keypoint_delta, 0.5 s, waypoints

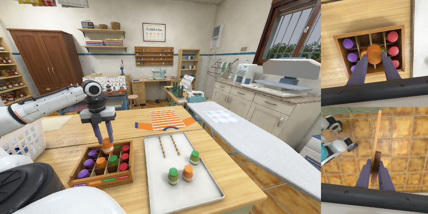R 402 246 -119, 0 100 0, 100 0 2, 19. L -267 367 410, 1 100 -1, 98 -1 19, 38. Base. Head 46 25. Camera 543, 0 42 91, 100 0 0

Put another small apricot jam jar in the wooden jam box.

R500500500519500500481500499 L457500520460500495535499509 B500500500 E499500
